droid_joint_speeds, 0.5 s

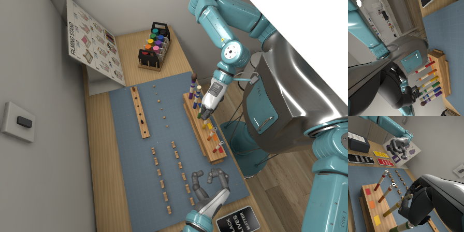R joints 119 23 -89 129 66 -66 76, 401 52 176, 2 13 -99, 74 66 10, 1, tips 18 36 103, 19 58 106, 6 45 62. L joints 91 61 -74 80 -21 106 11, 452 242 203, 7 -95 -31, 100 7 0, 12, tips 17 -28 107, 18 -66 107, 6 -43 74. Torso joints 194. Base. Camera 560 313 717, -5 -45 -89, -99 11 0

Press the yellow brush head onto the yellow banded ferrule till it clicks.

[0.06, -0.01, 0.08, -0.04, 0.13, -0.03, -0.05, 0.95, -0.003, -0.023, 0.005, -0.004, 0.027, 0.007, 0.000, 0.000, 0.000, 0.00, 0.01, 0.00, 0.01, 0.00, -0.01, 0.00, 0.88, 0.000, 0.000, 0.000, 0.000, 0.000, 0.000, 0.000, 0.000, 0.000, 0.001, 0.000, 0.000, 0.000]
